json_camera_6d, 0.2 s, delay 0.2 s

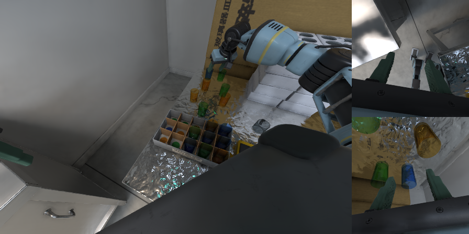R 219 -268 656, -9 26 96, -98 15 -13, 57. L -355 103 243, -1 63 78, 89 -35 29, 57. Base. Head -26 52. Camera 475, 0 -62 -79
{"right": {"position": [0.219, -0.268, 0.656], "rotation": [0.181, 0.953, -0.242, -0.979, 0.153, -0.131], "gripper": 0.057}, "left": {"position": [-0.355, 0.103, 0.243], "rotation": [-0.455, -0.694, 0.558, 0.890, -0.350, 0.292], "gripper": 0.057}, "base": [0.000, 0.000, 0.000], "head": [-0.449, 0.905]}

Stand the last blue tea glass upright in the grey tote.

{"right": {"position": [0.221, -0.310, 0.709], "rotation": [0.133, 0.985, -0.109, -0.987, 0.121, -0.109], "gripper": 0.057}, "left": {"position": [-0.355, 0.103, 0.242], "rotation": [-0.455, -0.695, 0.557, 0.890, -0.350, 0.291], "gripper": 0.057}, "base": [0.000, 0.000, 0.000], "head": [-0.448, 0.904]}
